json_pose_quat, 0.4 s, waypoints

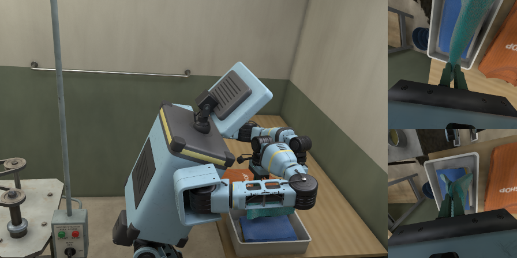R 342 -52 1051, 0 -18 -98, -2 98 -18, 7. L 510 -61 1053, 0 -18 -98, 1 98 -18, 9. Base. Camera -277 -1183 1981, 23 85 -47, 97 -21 11
{"right": {"position": [0.342, -0.052, 1.051], "rotation": [0.000, 0.010, -0.996, 0.090], "gripper": 0.007}, "left": {"position": [0.510, -0.061, 1.053], "rotation": [0.001, -0.006, -0.996, 0.091], "gripper": 0.009}, "base": [0.000, 0.000, 0.000]}

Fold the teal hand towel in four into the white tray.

{"right": {"position": [0.335, -0.093, 1.052], "rotation": [0.001, 0.009, -0.987, 0.162], "gripper": 0.006}, "left": {"position": [0.503, -0.106, 1.054], "rotation": [-0.001, -0.008, -0.987, 0.159], "gripper": 0.006}}
